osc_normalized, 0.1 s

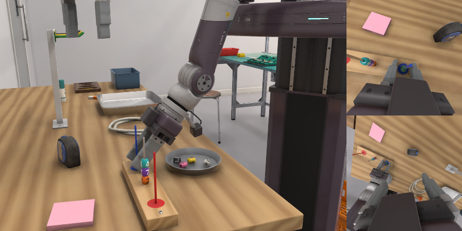R 452 -341 317, 0 0 -100, 0 -100 0, 94. L 450 -214 44, 51 -37 -77, -59 -81 0, 38. Camera 960 262 344, -78 -57 -28, -59 81 -1

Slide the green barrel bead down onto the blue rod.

[0.000, 0.000, 0.000, 0.000, 0.000, 0.000, -1.00, -0.001, 0.003, 0.001, 0.000, 0.000, 0.000, 0.15]
